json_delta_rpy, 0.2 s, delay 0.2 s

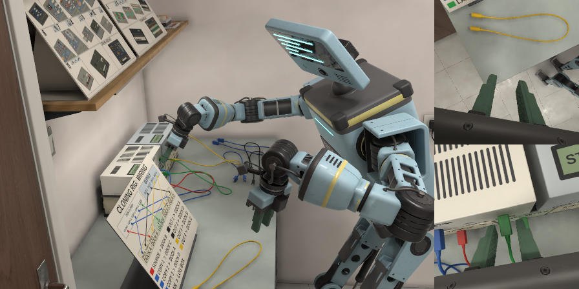R 662 -356 124, 50 -15 -85, -29 -96 0, 28. L 450 373 224, 18 -23 -96, -80 -59 0, 29. Base. Camera 698 1478 900, -12 -92 -37, -99 15 -5

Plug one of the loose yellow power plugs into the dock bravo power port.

{"right": {"position": {"x": -3.3, "y": 0.7, "z": 5.5}, "grip": 0.28}}
